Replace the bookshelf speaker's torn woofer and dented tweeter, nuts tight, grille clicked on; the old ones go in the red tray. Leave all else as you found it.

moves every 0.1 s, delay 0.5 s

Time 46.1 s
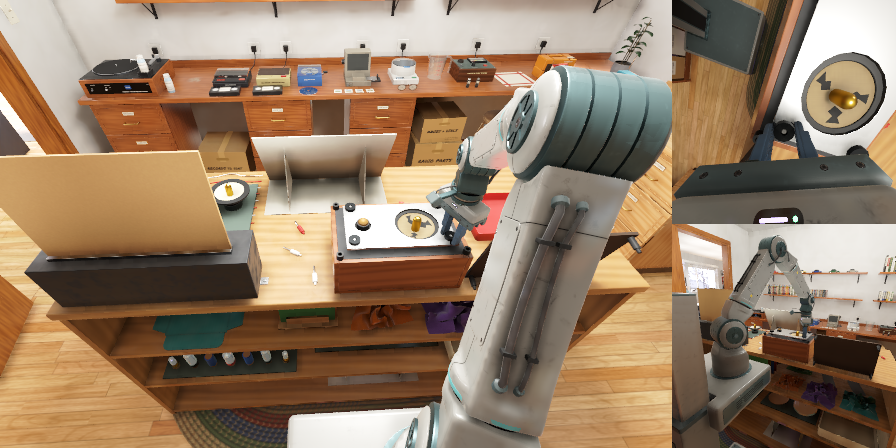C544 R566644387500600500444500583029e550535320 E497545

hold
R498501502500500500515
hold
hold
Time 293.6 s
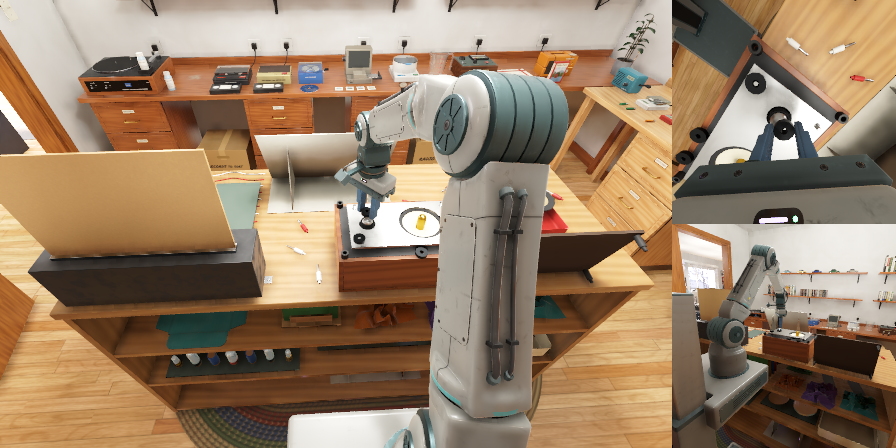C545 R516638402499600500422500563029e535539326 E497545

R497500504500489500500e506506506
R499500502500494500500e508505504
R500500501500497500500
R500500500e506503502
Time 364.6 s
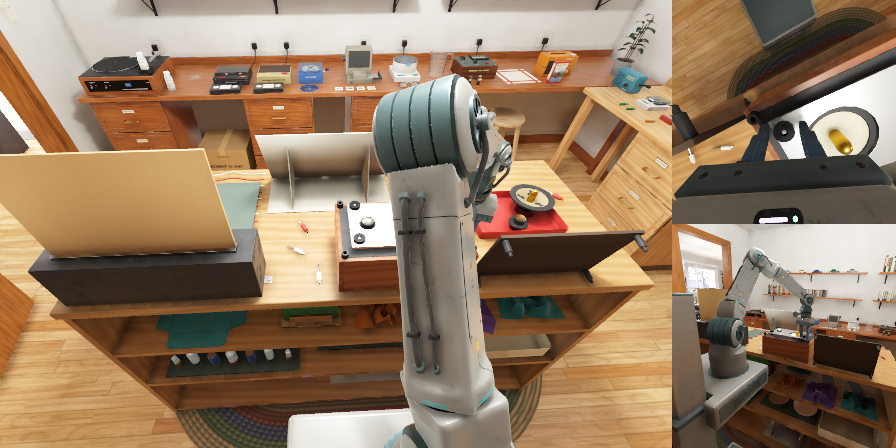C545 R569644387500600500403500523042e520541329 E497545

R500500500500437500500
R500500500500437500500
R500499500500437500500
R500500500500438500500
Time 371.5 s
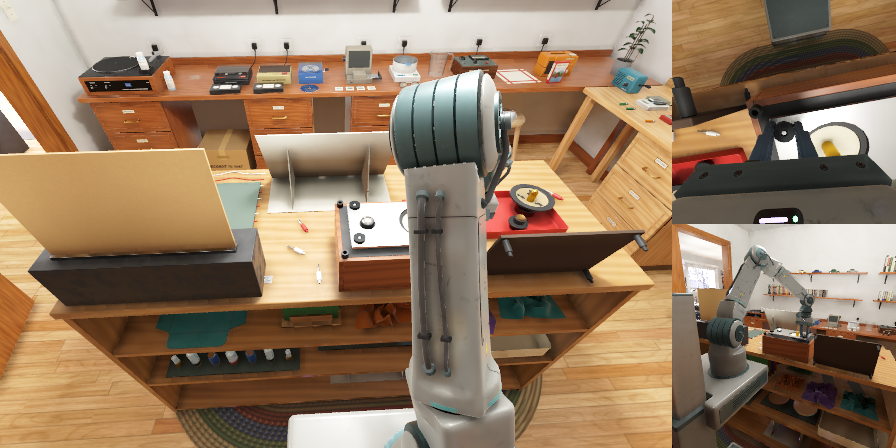C545 R569644386500600500401500516029e523540328 E497545

hold
hold
hold
hold
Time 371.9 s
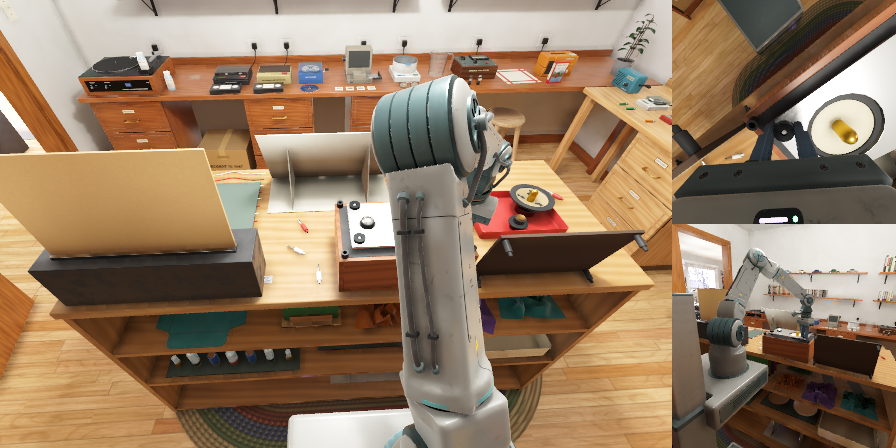C545 R569644387499600500413500549028e520542329 E497545

hold
R503486500500499500500
R507472499501496499500
R518463498503488498500
R530465496504479496500
R545473497506468495500
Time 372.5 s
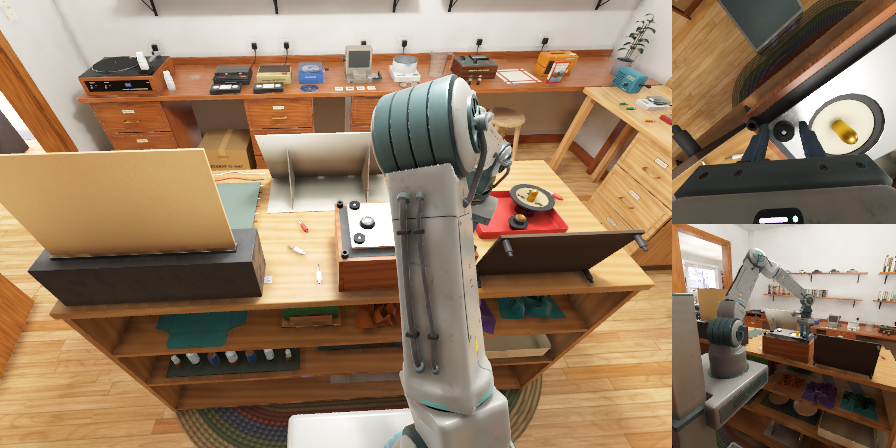C545 R569644387499600500413500549042e520542329 E497545

R556482496508460494500
R564490495510454495500
R566494495512452496500
R563498495512453499500
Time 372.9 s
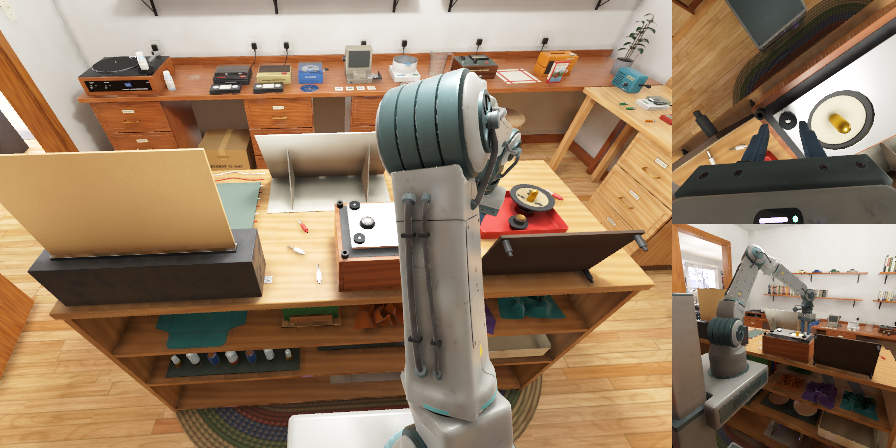C545 R572636386501600502410500543042e522538325 E497545

R560499494511454502500
R560499494511453506500
R562499493511451508500
R560500491511452508500
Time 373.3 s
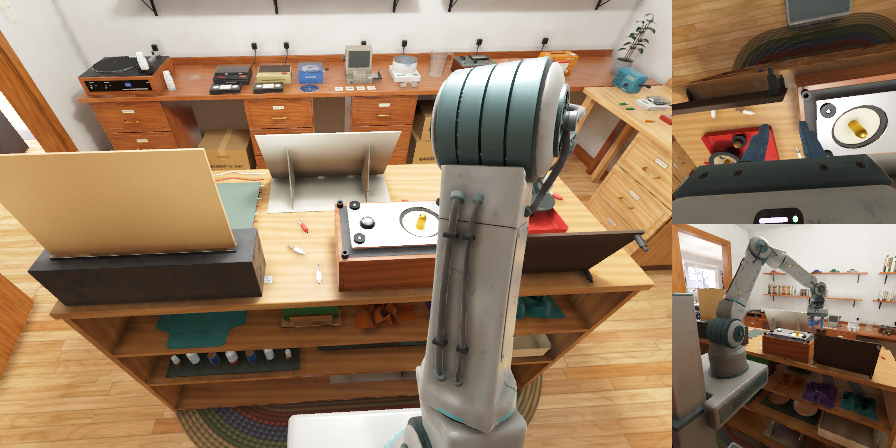C545 R593627385503599514400504493042e535534319 E497545

R556500491510455508500
R547499492508462507500
R539500494507469506500
R530500495506475504500
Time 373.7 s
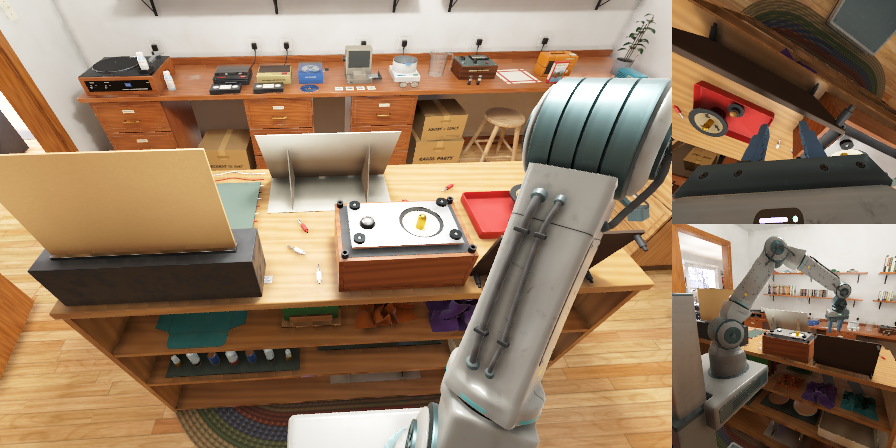C545 R617626382487595527424508436042e559538319 E497545

R522501496504481503500
R515501497502487502500
R509501499501492502500
R504500500501496501500
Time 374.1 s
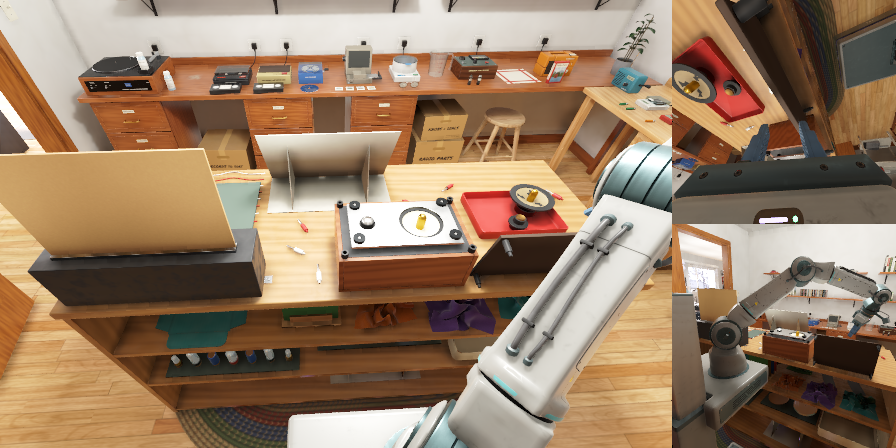C545 R639626379460589524473513405042e588558321 E497545

R502501500
R500500501500499500500
hold
Re504513500
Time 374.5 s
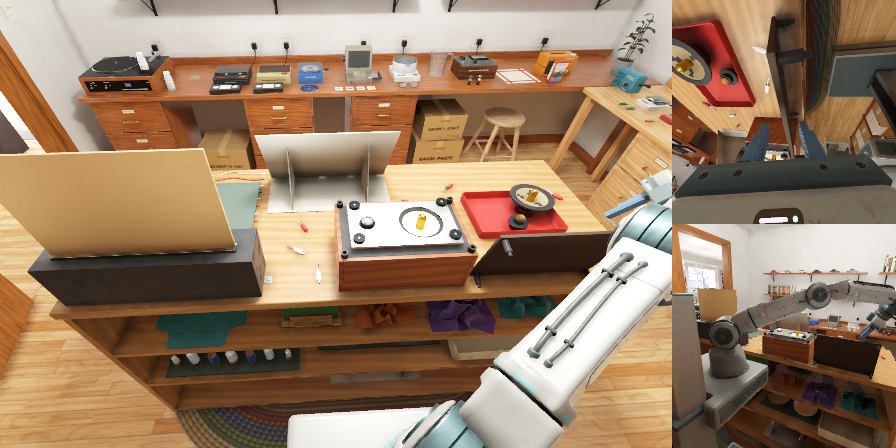C545 R649626376450585517500519402042e604581320 E497545

hold
hold
hold
hold
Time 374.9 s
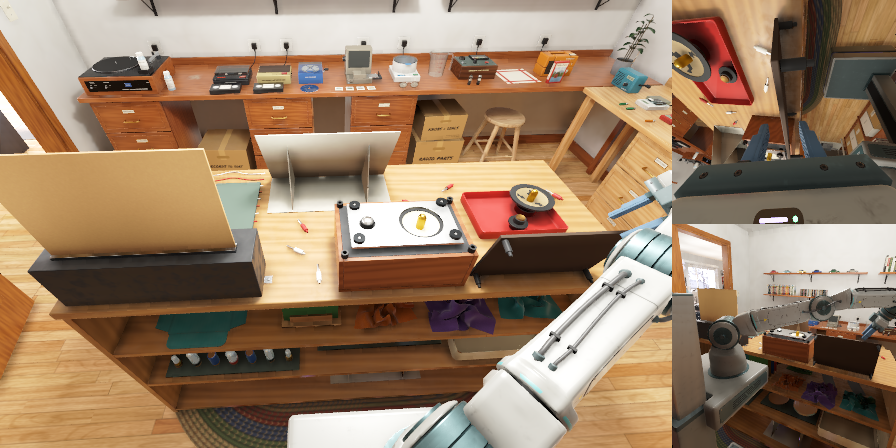C545 R651625376449585516504520402042e608591320 E497545

hold
hold
hold
R498503502e494483502
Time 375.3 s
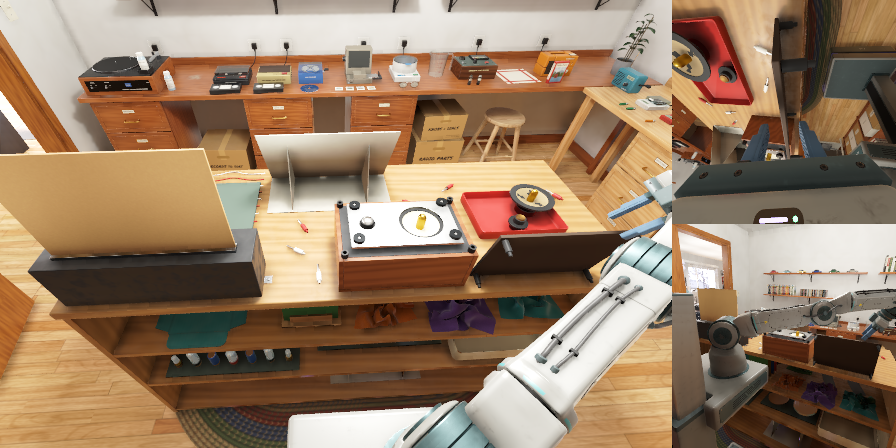C545 R651626376449585515504520402042e609594319 E497545

R494507502e488465502
R491510502e485463503
R490511501
R491515503
R488519504
R487522503
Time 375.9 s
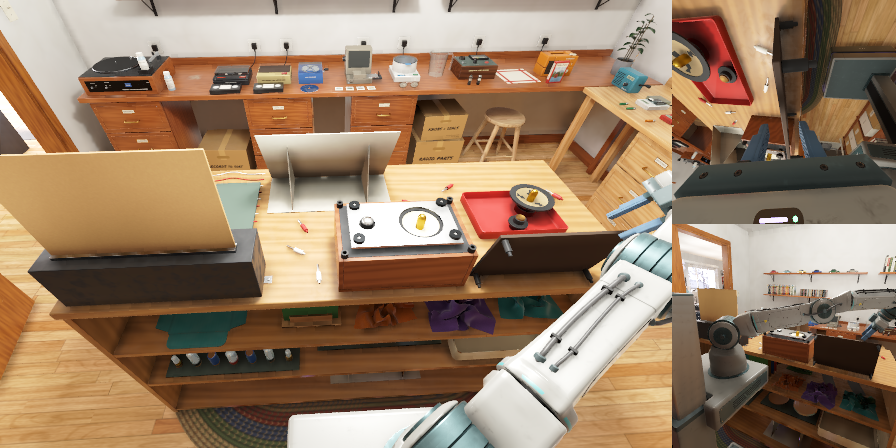C545 R650627377449584515504520402042e608592320 E497545

R487521503
R488520503
R489518503
R493511503
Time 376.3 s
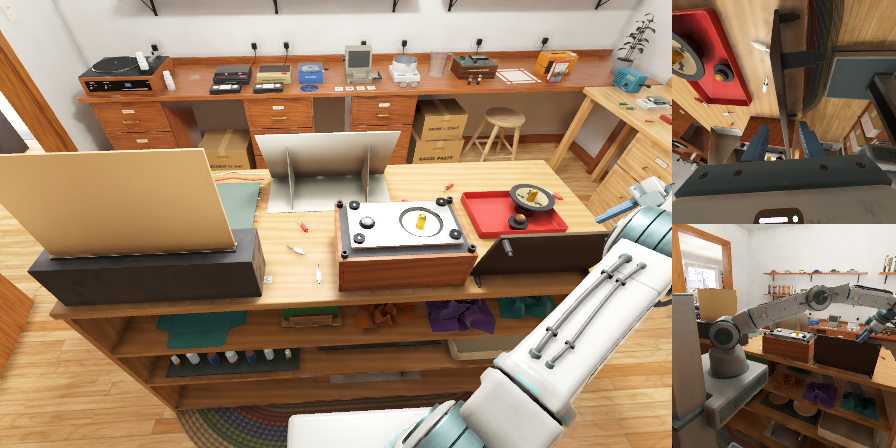C545 R646632378449584515504520402042e603580321 E497545

hold
hold
R500500499
R500500499500500500460
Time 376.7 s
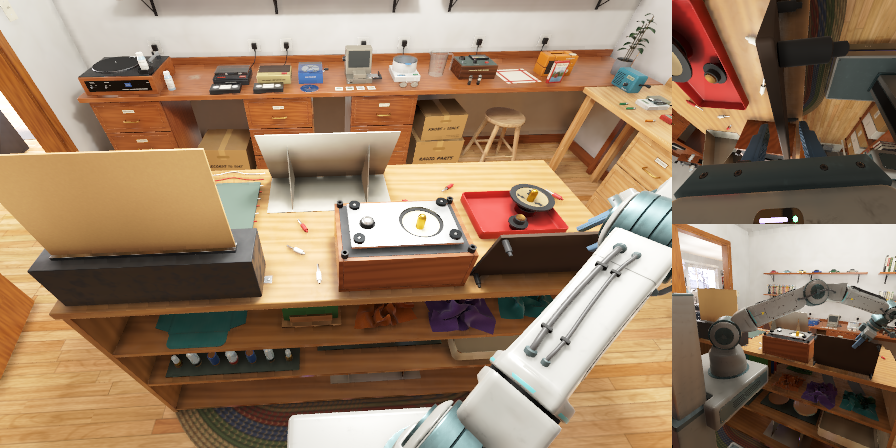C545 R641640379449584515504520402042e599575323 E497545

R500500500500500500460
R500500500500500500460
R500500500500500500488
hold
hold
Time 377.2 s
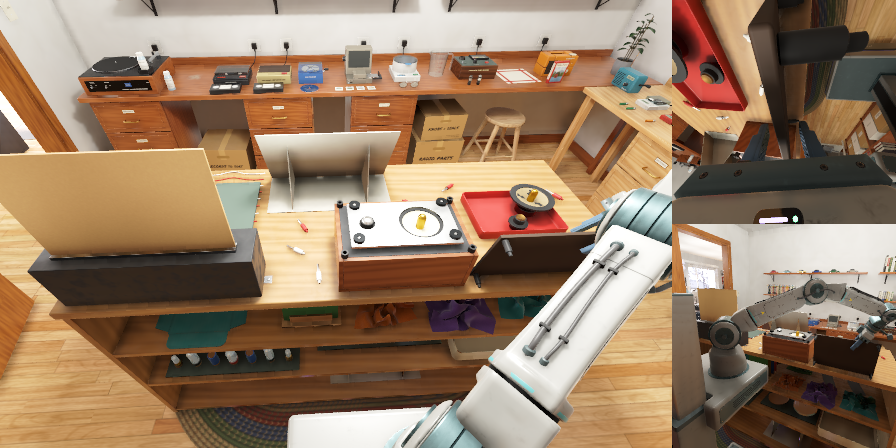C545 R640642380449585515504520402042e598574323 E497545

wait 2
R500485500
R500469500
R500449500
R500440500
R501434501
R499436501
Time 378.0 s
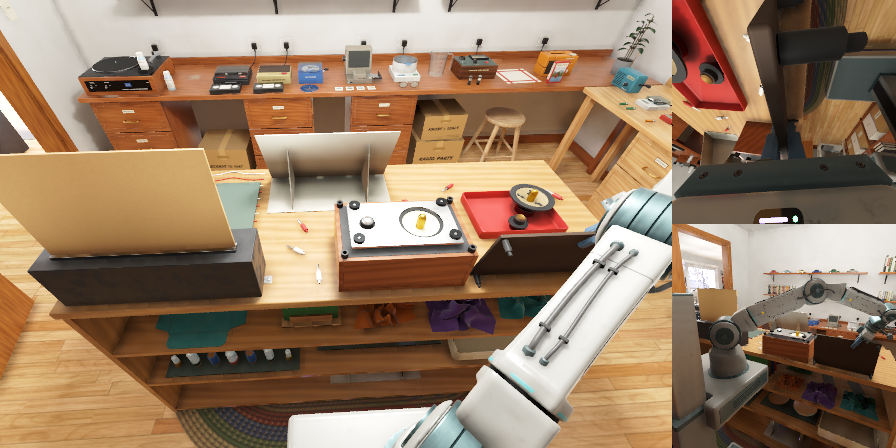C545 R640642380449585515504520402009e598574323 E497545

R495447501503500501500
R489460501505500501500
R480475502509500501500
R473486503512500501500
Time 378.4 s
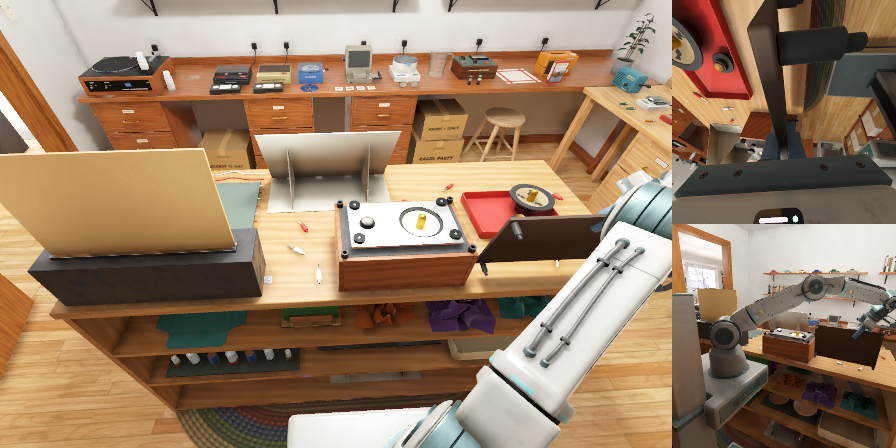C545 R640625380449585515504520402009e597570321 E497545

R466493503515500501500
R459496503518500501500
R451498503521500502500
R445500503522500502500
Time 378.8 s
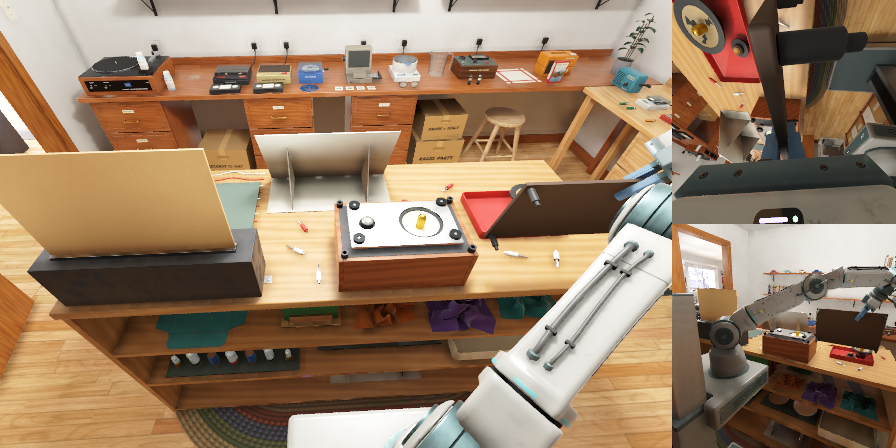C545 R639604380449584518504523403009e597568319 E497545

R444503503523500502500
R444509504524500502500
R443515503525500502500
R442521503525499502500
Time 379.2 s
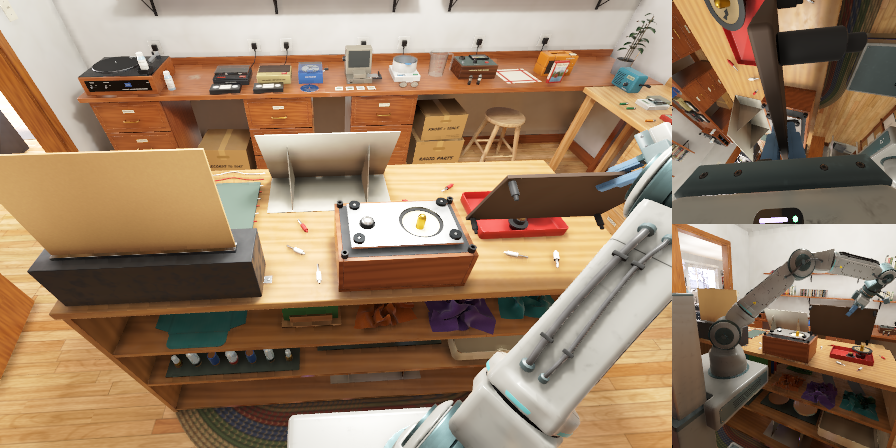C545 R626600381448578535503542409009e584547311 E497545

R440524503525499502500
R440526503526499502500
R440526502526499502500
R440526501526499502500e512511519
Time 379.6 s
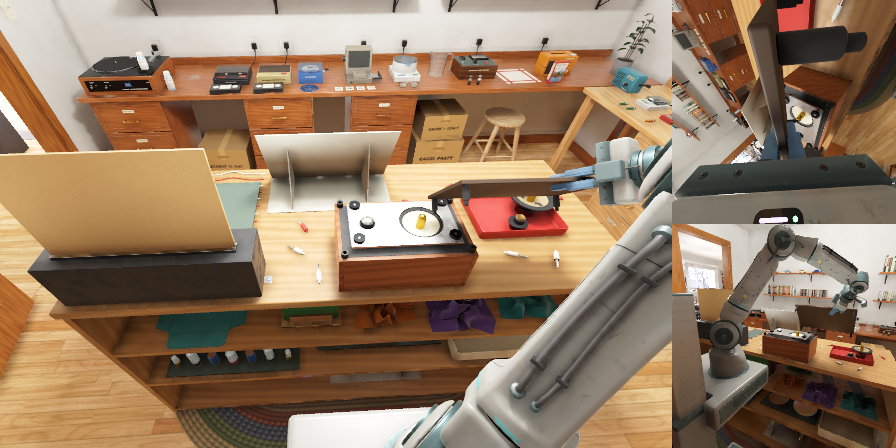C545 R604601384447562558502569428009e570533299 E497545

R440525501526499502500e518518528
R447525501523499502500e524525533
R459525500518500501500e527530533
R474524500512500501500
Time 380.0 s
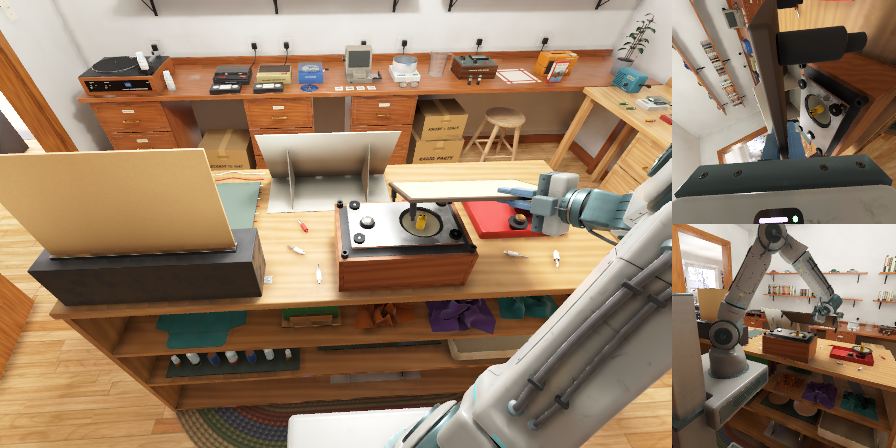C545 R580610385447537576501590457009e565529294 E497545

R486523500
R495517500503499500500
R499510500
R500504500
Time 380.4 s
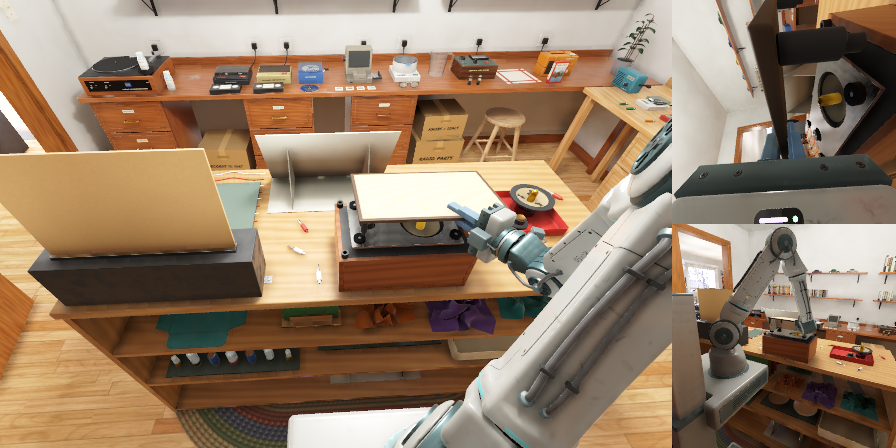C545 R557620386446507584499600491009e572536304 E497545

hold
hold
hold
hold
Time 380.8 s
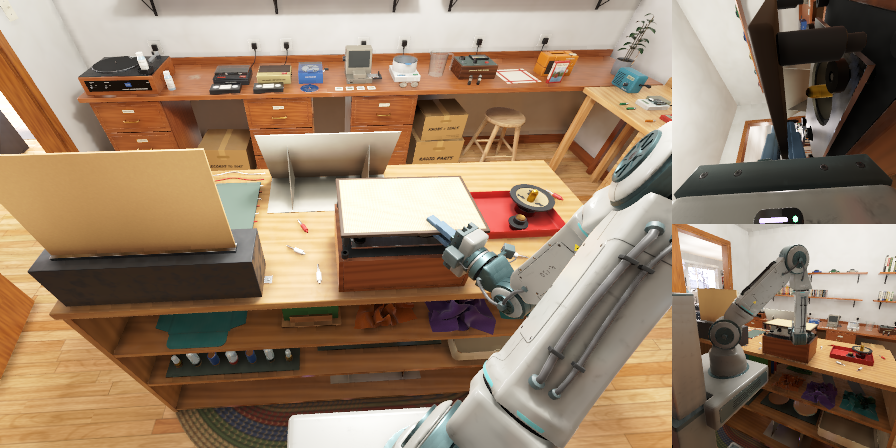C545 R550629386446498584498600501009e580545313 E497545

R500500500
R500503500500501500500
R499507500
R499510500500501500500
R500510500500501500500
R500510500
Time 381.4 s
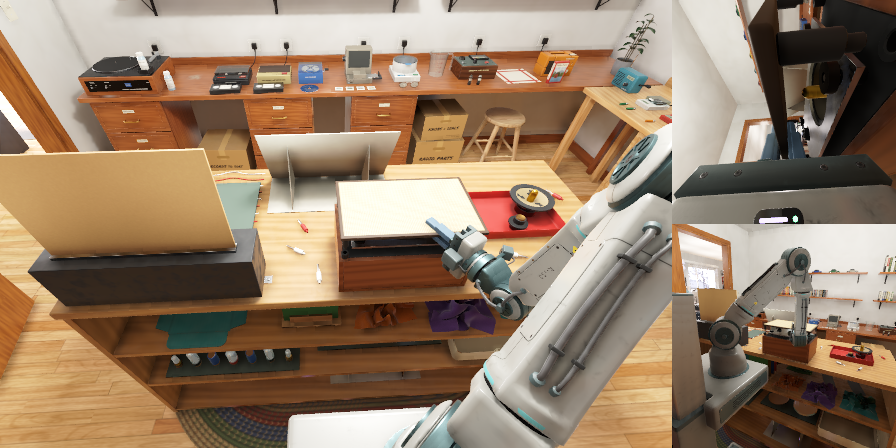C545 R550630386446498584498600502009e581547314 E497545

R500510500
R500508500
hold
hold
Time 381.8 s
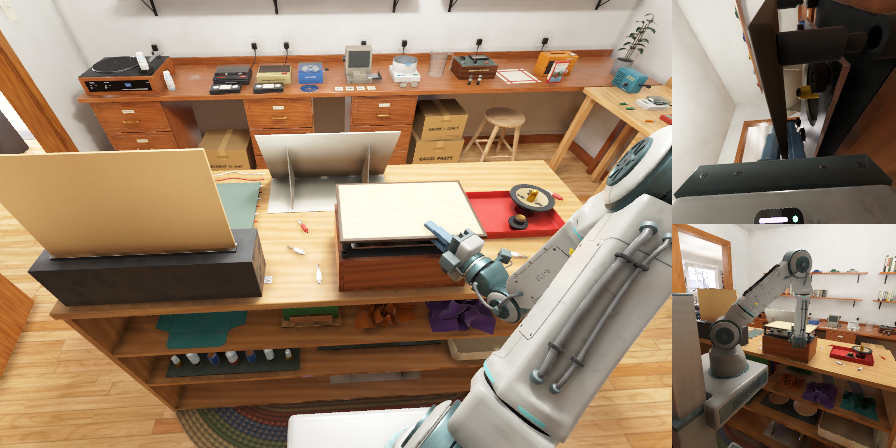C545 R550633386447498585499600501009e582548315 E497545

R500501500500501500517
hold
hold
hold
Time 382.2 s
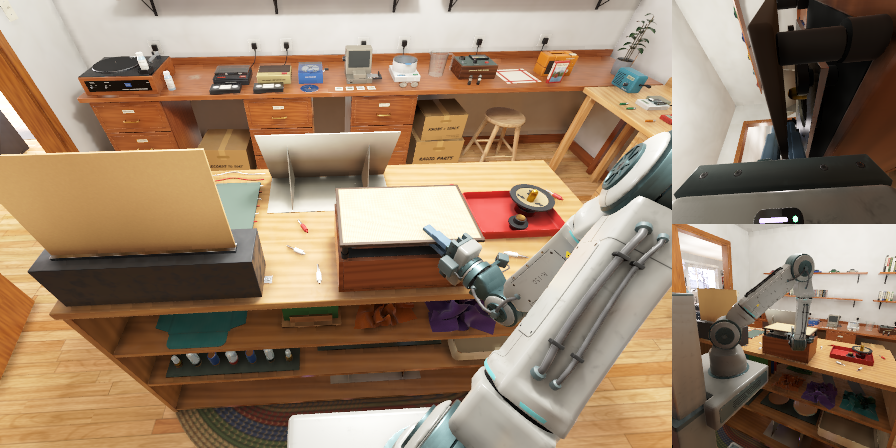C545 R550636386447498585499600501009e583551317 E497545

hold
hold
R508500487
R516500475
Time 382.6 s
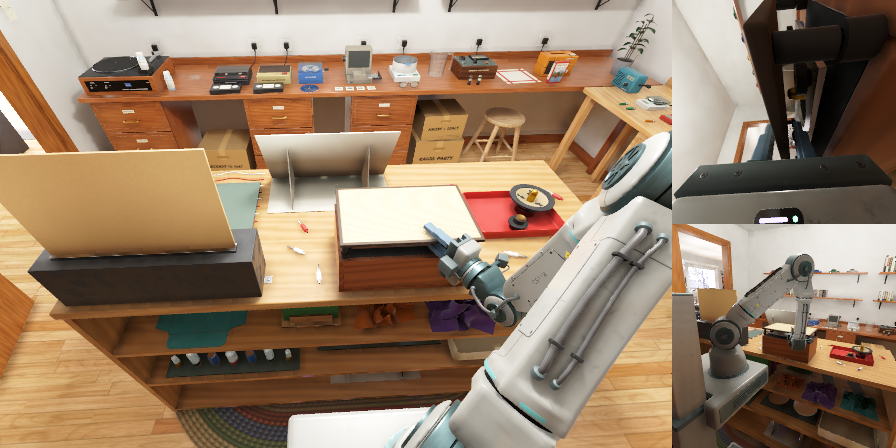C545 R550637386448498585499600501026e584551317 E497545

R522500466
R521499467499500499500
R515495476495500497500
R508488487491500494500
R502481497485499491500
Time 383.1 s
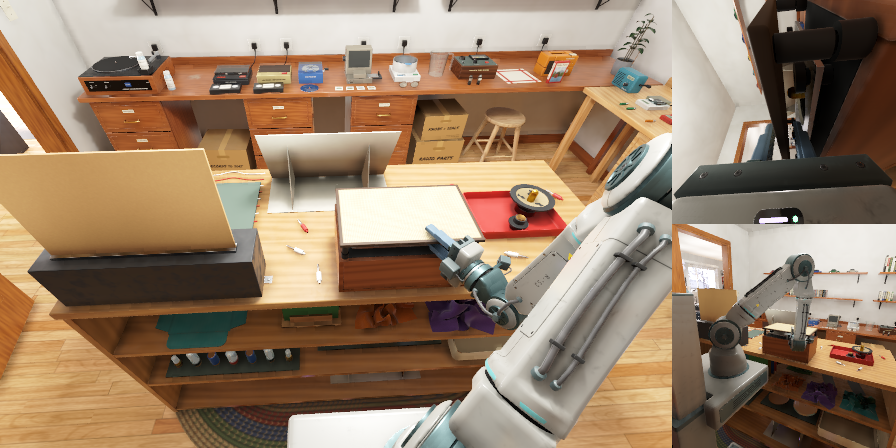C545 R552637383448498585499600501026e584551317 E497545

R498478503481499488474
R492482512480500487500
R485490522480500488500
R478497534479500487500
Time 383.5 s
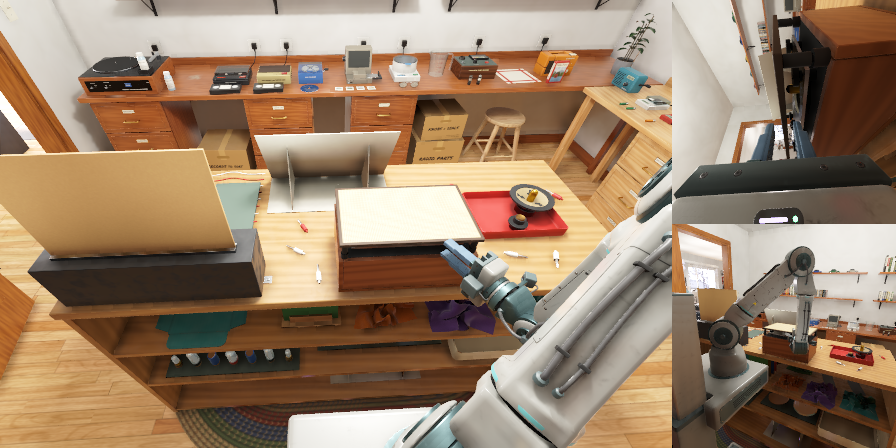C545 R558635372448503585501600497026e586548309 E497545

R473498541478500486500
R471497542478501485500
R472497541478501486500
R477497537481501488500
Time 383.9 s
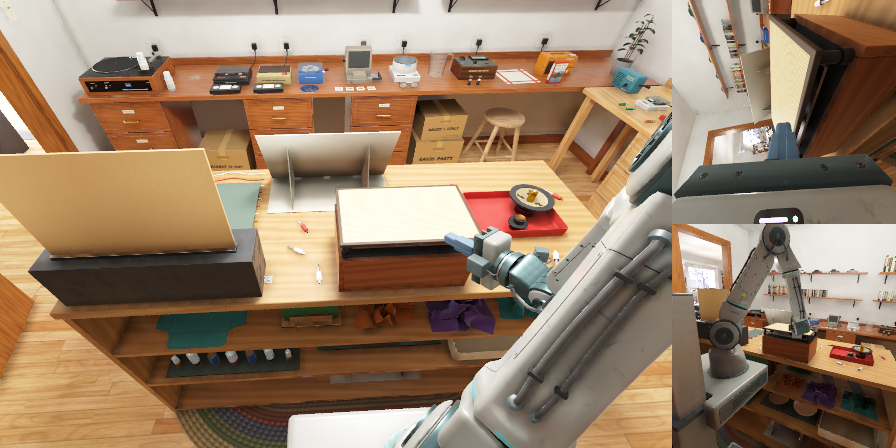C545 R557628375450532581517595473000e566531299 E497545

R480498532484501489500
R486505522489501492500
R492515512493501496500
R498521504
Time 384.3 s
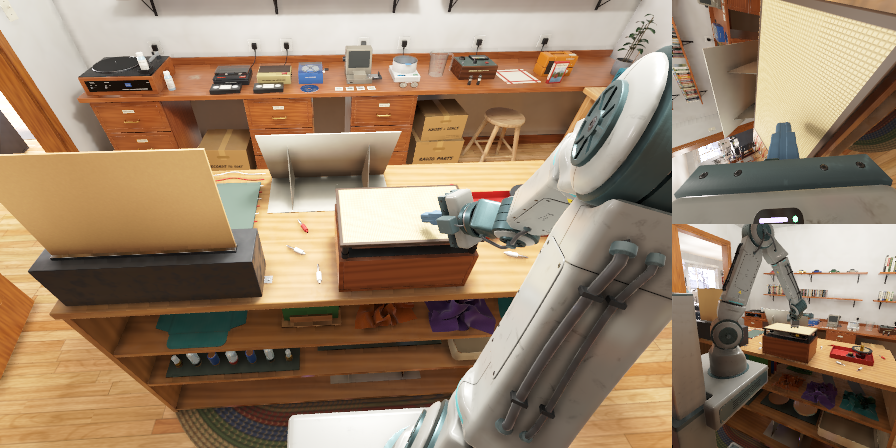C545 R546627390459563565533577446000e550525296 E497545

R501519501499500500500
R500512500
R500506499
R500502499
